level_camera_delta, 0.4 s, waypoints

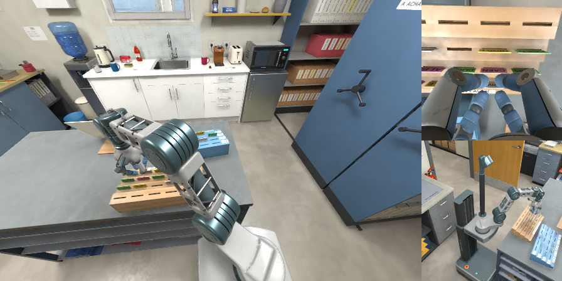R -326 547 373, 0 100 0, -80 0 60, 21, tips 0 -20 157, 20 0 158, 0 20 157, -20 0 157. Base. Camera 704, 0 70 71, 100 0 0

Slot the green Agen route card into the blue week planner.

R433515441500501500501t500499500m500500500r500500500 B500500500
